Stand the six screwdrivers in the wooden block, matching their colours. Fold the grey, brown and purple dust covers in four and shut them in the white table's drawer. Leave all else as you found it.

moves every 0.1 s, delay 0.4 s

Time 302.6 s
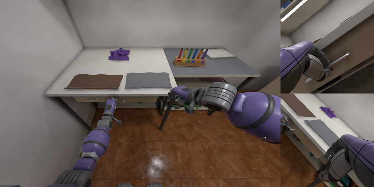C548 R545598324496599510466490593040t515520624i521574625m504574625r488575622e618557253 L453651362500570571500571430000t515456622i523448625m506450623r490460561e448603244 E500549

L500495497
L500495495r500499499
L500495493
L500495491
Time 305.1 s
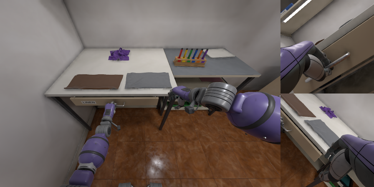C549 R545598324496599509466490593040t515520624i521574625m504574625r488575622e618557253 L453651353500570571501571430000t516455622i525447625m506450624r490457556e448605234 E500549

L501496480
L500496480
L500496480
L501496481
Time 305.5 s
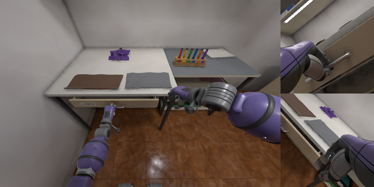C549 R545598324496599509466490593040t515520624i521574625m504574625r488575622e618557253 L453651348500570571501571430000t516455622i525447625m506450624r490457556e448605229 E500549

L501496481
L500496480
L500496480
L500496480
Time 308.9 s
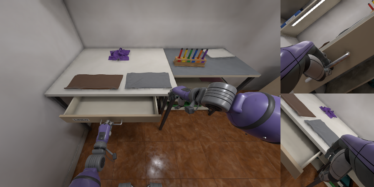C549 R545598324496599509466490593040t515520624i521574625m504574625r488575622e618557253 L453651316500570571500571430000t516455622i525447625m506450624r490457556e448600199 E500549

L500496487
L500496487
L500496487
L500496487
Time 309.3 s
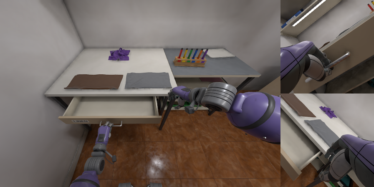C549 R545598324496599509466490593040t515520624i521574625m504574625r488575622e618557253 L453651313500570571500571430000t516455622i525447625m506450624r490457556e447599197 E500549

L500496487
L500496487
L500496487
L500496487
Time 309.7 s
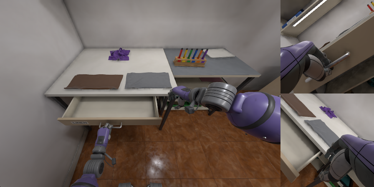C549 R545598324496599509466490593040t515520624i521574625m504574625r488575622e618557253 L453651311500570571500571430000t516455622i525447625m506450624r490457556e447598195 E500549

L500496487
L500496487
L500496487
L500496487
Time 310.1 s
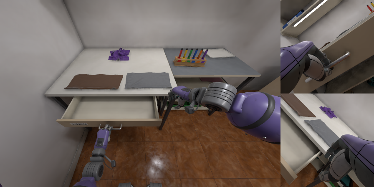C549 R545598324496599509466490593040t515520624i521574625m504574625r488575622e618557253 L453651308500570572500572430000t516455622i525447625m506450624r490457556e447597193 E500549

L500496487
L500496487
L500496487
L500496487
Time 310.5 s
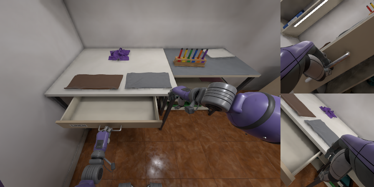C549 R545598324496599510466490593040t515520624i521574625m504574625r488575622e618557253 L453651306500570571500571430000t516455622i525447625m506450624r490457556e447596191 E500549

L500496487
L500496487
L500496487
L500496487
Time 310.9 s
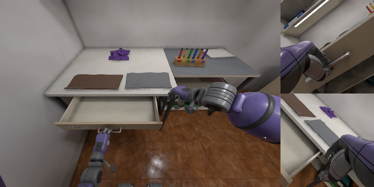C549 R545598324496599510466490593040t515520624i521574625m504574625r488575622e618557253 L453651303500570572500572430000t516455622i525447625m506450624r490457556e447595190 E500549

L500496487
L500496487
L500496487
L500496486
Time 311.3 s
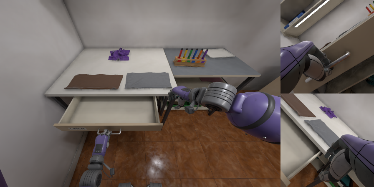C549 R545598324496599510466490593040t515520624i521574625m504574625r488575622e618557253 L453651301500570571500571430000t516455622i525447625m506450624r490457556e447594188 E500549

L500496486
L500496487
L500496488
L500496487
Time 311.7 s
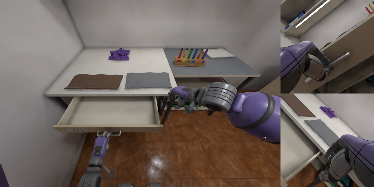C549 R545598324496599510466490593040t515520624i521574625m504574625r488575622e618557253 L453651299500570572500572430000t516455622i525447625m506450624r490457556e447593186 E500549

L500496486
L500496487
L500496487
L500496487
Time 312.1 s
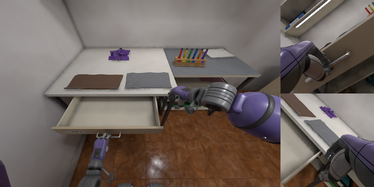C549 R545598324496599509466490593040t515520624i521574625m504574625r488575622e618557253 L453651296500570572500572430000t516455622i525447625m506450624r490457556e447592184 E500549

L500496487
L500496487
L500496486
L500496486
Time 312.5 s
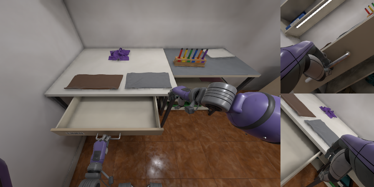C549 R545598324496599509466490593040t515520624i521574625m504574625r488575622e618557253 L453651294500570572500572430000t516455622i525447625m506450624r490457556e447591183 E500549

L500496487
L500496487
L500496487
L500496487
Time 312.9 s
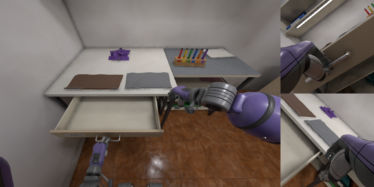C549 R545598324496599510466490593040t515520624i521574625m504574625r488575622e618557253 L453651291500570572500572430000t516455622i525447625m506450624r490457556e447590181 E500549

L500496487
L500496486
L500496486
L500496487
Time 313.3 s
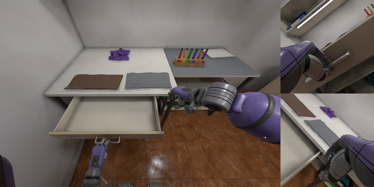C549 R545598324496599510466490593040t515520624i521574625m504574625r488575622e618557253 L453651289500570572500572430000t516455622i525447625m506450624r490457556e447589180 E500549

L500496487
L500495487
L500495487
L500496489
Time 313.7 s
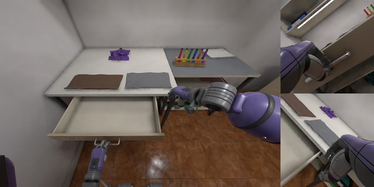C549 R545598324496599510466490593040t515520624i521574625m504574625r488575622e618557253 L453651286500570572500572430000t516455622i525447625m506450624r490457556e447588178 E500549

hold
hold
L500495494
L500494496t504471484i495518492m499514492
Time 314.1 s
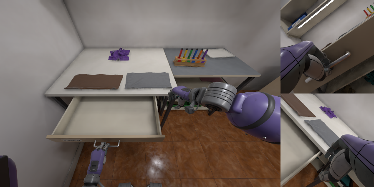C549 R545598324496599509466490593040t515520624i521574625m504574625r488575622e618557253 L453651284500570571500571430000t516455622i525447625m506450624r490457556e446587177 E500549

Lt501489496i498506498m500505498
L499494496t500501500i501500500m500499500
Li504499500
Lt500500499i501499499m499499499
Lt500500499i500499499m500499499
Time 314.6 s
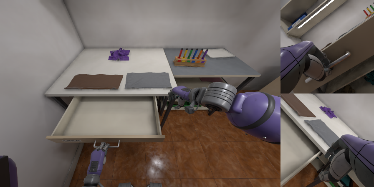C548 R545598324496599510466490593040t515520624i521574625m504574625r488575622e618557253 L453651284500570571500571430000t515456622i521446625m506450624r490457556e446587177 E500549

Lt500504499i500495499m500496498r500501502
Lt500512500i501489499m500489498r500501505
Lt499514501i499489500m500488499r500501505
Lt499510501i499494500m500490500r500501506
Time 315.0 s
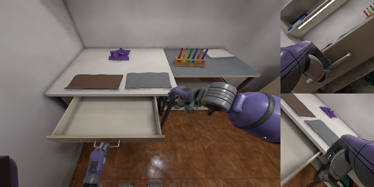C548 R545598324496599510466490593040t515520624i521574625m504574625r488575622e618557254 L453650284500570572500572430001t516460623i525443626m506445626r490457556e446586177 E500549

Lt500503501i499499501m501497501r500501505
Li500501500m500501501r500501504
Li500501500m500502501
Lt500499500
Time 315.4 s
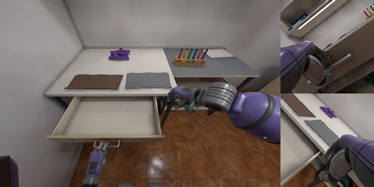C548 R545598324496599510466490593040t515520624i521574625m504574625r488575622e618557254 L453649283500570572500572430024t515472624i524433625m506434624r490458561e446586177 E500549

Lr500500501
R499500500 L500499499
R493500500500497500500 L500493493
R486501501500493500500 L500485487t500503500i500497500m500497500
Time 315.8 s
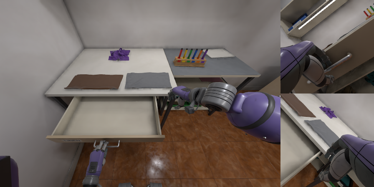C548 R545598324496599510466490593040t515520624i521574625m504574625r488575622e618557254 L453649283500570572500572430024t515473624i524433625m506433625r490460566e446586177 E500549

R480502502500490499500 L500476485t500508500i500492500m500492500
R475502502499488499500 L500469487
R472502502499487499500 L500465494
R473502502500487499500 L500464503500500500500
R473502502500487499500 L500466512498503501500
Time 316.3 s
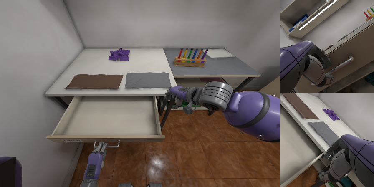C548 R540598324496599509458490590040t515520624i521574625m504574625r488575622e616559257 L453643279500570572500572430030t515476624i524430625m506430625r490460566e446580171 E500549

R473502502499486499500 L499469519496506501500
R473502502499487499500 L498477528494509501500
R473501502500487500500 L498483536492512502500
R474502502500487500500 L498487537491513502500
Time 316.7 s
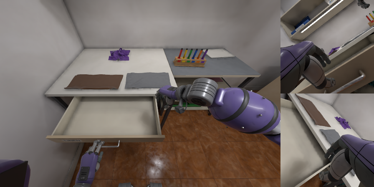C548 R528599325496600508440491580040t515520624i521574625m504574625r488575622e609563265 L453628279501571570498570429040t515480624i524425625m506425625r490460566e445573165 E500549

R473502502499487499500 L497487537491514502500
R473502502499487499500 L498486537491514503500
R473502502500487499500 L498486538490514503500
R474502502500487500500e482499517 L498487537490513502500e446495564
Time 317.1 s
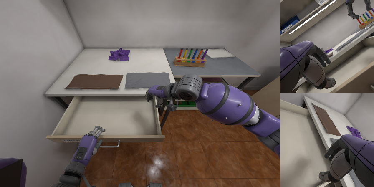C548 R516600326496600506425493566040t515520624i521574625m504574625r488575622e602566272 L453620293510579561484562423040t515481624i524425625m506425625r490460566e429579175 E500549

R473502502500487500500 L498487538491514502500e449486568
R473502502500487499500 L499489537492515504500e454476570
R473501502499487499500 L498491536494515506500
R473501502499487500500 L498493534495515507500
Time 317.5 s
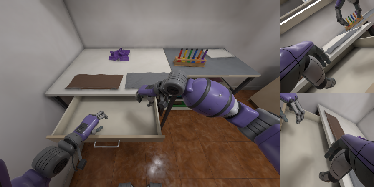C548 R504601327496600504413495550040t515520624i521574625m504574625r488575622e593567280 L452614309518587546466549420040t515481624i524425625m506425625r490460566e404581200 E500549

R473502501500487500500 L498494533495515507500
R473502501500487499500 L497494534495515508500
R473502502499487499500 L498495534496515508500
R473502502499487499500 L499494534496515507500
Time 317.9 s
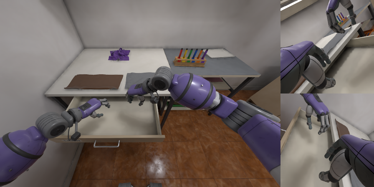C548 R492601327497600503405496532040t515520624i521574625m504574625r488575622e583566288 L452611324519593532444537426040t515481624i524425625m506425625r490460566e388569230 E500549

R473502501500487499500 L500493534496516507500
R474501502500488500500 L500493534496516507500
R473501502500487500500 L500494534496515507500
R473502502500487499500 L500494533496515508500
